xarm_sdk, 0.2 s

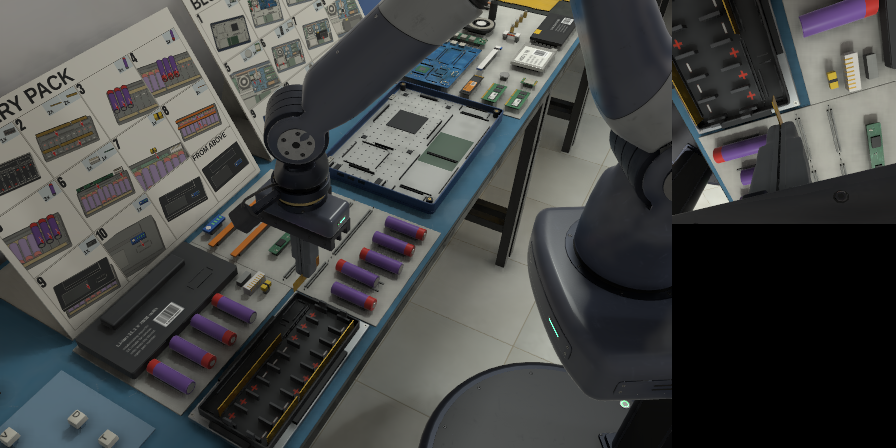R 489 -8 64, 0 0 -100, 83 -55 0, 0. Camera 464 591 687, -2 -74 -68, -100 4 -1
arm.set_servo_cartesian([488.7, -8.3, 64.3, -180.0, 0.2, 56.5])
arm.set_gripper_position(0)

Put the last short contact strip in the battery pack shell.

arm.set_servo_cartesian([500.1, 30.2, 60.0, -180.0, 0.2, 56.9])
